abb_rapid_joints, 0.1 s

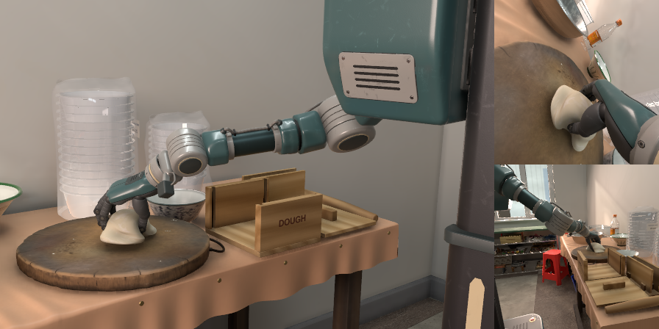R joints 49 18 -75 78 16 -45 28, 624 60 57, 31 -12 -94, 73 66 16, 43, tips 11 18 125, 20 73 125, 5 80 125, -12 88 122, -28 78 109. Torso joints 697. Base. Camera -353 757 446, 66 -72 -21, -73 -68 2
MoveAbsJ [48.5,18.4,-74.7,78.5,15.8,-44.8,27.8], vmax, fine, tool0;
g_MoveTo 43.5;
Set_thumb [11.1,17.7,124.6];
Set_index [19.7,72.7,124.8];
Set_middle [5.0,79.6,125.0];
Set_ring [-12.2,87.5,121.6];
Set_little [-28.0,78.5,109.0];
Set_torso [697.4];
Set_base [0.0,0.0,0.0];

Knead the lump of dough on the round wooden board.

MoveAbsJ [45.9,17.9,-70.1,80.0,14.1,-48.2,34.9], vmax, fine, tool0;
g_MoveTo 6.9;
Set_thumb [16.1,35.7,120.6];
Set_index [20.7,61.7,122.9];
Set_middle [4.0,69.6,124.0];
Set_ring [-12.2,82.5,121.6];
Set_little [-28.0,74.5,110.0];
Set_base [-0.1,0.1,0.0];
